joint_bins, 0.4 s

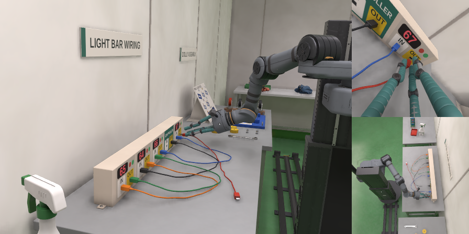R joints 79 68 97 64 -47 -67 128, -243 -640 55, -1 -92 -39, 0 -39 92, 20. Torso joints 819. Base. Camera 1197 -297 442, -94 -27 -21, -28 96 4

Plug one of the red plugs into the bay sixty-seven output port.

134 120 130 121 126 131 132 19 128 128 128 128
